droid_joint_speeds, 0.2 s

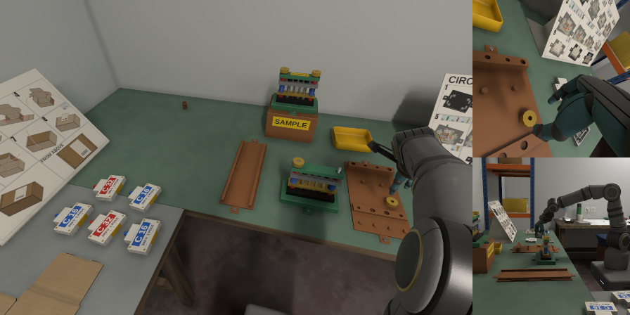R joints -23 8 -38 105 -27 44 57, 486 -157 877, -1 1 -100, 57 -82 -1, 26, tips 12 13 104, 13 66 106, 5 37 62. Torso joints 368. Base. Camera 20 178 1346, 71 17 -69, 23 -97 0

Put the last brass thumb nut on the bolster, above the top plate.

[0.03, 0.07, -0.01, 0.07, 0.01, -0.14, 0.02, 0.68, 0.000, 0.000, 0.000, 0.000, 0.000, 0.000, 0.000, 0.000, 0.000, 0.000, 0.000, 0.000, 0.00]
